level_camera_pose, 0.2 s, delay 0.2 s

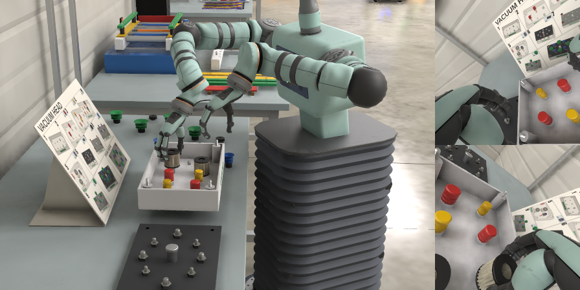R -126 646 1567, 1 100 0, -69 1 -72, 40, tips 13 13 105, 20 65 105, 5 65 106. L 1 531 1437, 0 100 0, 85 0 53, 53, tips 13 -6 105, 20 -72 105, 6 -72 106. Base. Camera 750, 0 37 93, 100 0 0
R469661642501600500431501428040t500500500i500500500m500500500 L500633609500600500585500553053t500500500i500500500m500500500 B500500500

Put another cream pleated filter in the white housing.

R469663642501600500431501428038t500501500m500498500 Lt500499500
